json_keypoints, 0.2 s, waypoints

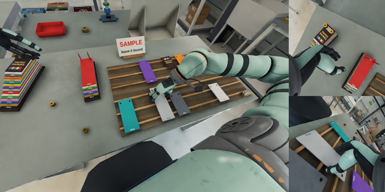R 332 -228 22, 0 0 -100, 11 99 0, 53, tips 15 4 104, 18 70 106, 3 70 106. L 621 159 148, -18 -70 -69, -33 -62 71, 30, tips 13 -18 104, 20 -60 106, 5 -61 105. Base. Head -26 49. Camera 170 -35 427, 42 -29 -86, -42 -90 9
{"right": {"points": [332.2, -228.2, 142.4, 328.2, -264.7, 22.5, 336.4, -191.8, 22.4], "thumb": [14.9, 4.1, 104.5], "index": [18.4, 70.0, 105.6], "middle": [2.7, 70.2, 105.8]}, "left": {"points": [642.4, 243.6, 230.8, 612.9, 143.9, 165.9, 629.2, 174.8, 130.3], "thumb": [12.8, -18.1, 104.3], "index": [19.7, -60.4, 105.6], "middle": [5.3, -60.8, 105.3]}, "base": [0.0, 0.0, 0.000], "head": [-0.449, 0.852]}

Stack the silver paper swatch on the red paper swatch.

{"right": {"points": [332.2, -228.1, 142.5, 329.1, -257.2, 22.5, 335.6, -199.2, 22.5], "thumb": [14.8, 16.2, 103.6], "index": [17.5, 59.7, 104.5], "middle": [3.2, 65.4, 105.3]}, "left": {"points": [642.3, 243.6, 230.9, 612.8, 143.9, 166.1, 629.1, 174.9, 130.3], "thumb": [12.9, -17.2, 104.7], "index": [19.6, -60.5, 105.6], "middle": [5.2, -60.9, 105.3]}, "base": [0.1, 0.0, 0.000]}
